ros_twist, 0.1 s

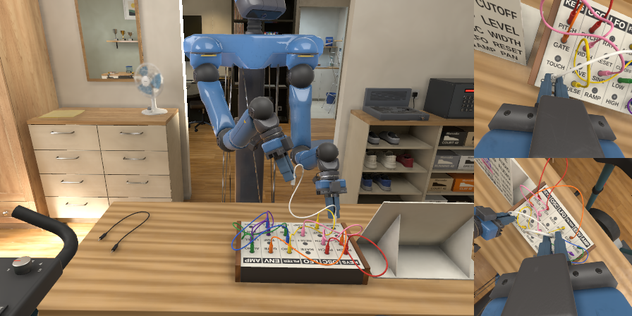R 664 86 1089, 33 40 -86, 85 -51 9, 10. L 584 265 907, 49 6 -87, 13 -99 0, 10. Base. Camera 1524 -79 1469, -94 0 -35, 0 100 1

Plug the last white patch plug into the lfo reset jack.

right_twist: {linear: {x: 0.000, y: 0.000, z: 0.000}, angular: {x: 0.00, y: 0.00, z: 0.00}}
right_gripper: {position: 0.000}
left_twist: {linear: {x: 0.002, y: 0.002, z: -0.020}, angular: {x: 0.00, y: 0.00, z: 0.00}}
left_gripper: {position: 0.000}
cmd_vel: {linear: {x: 0.000, y: 0.000}, angular: {z: 0.00}}
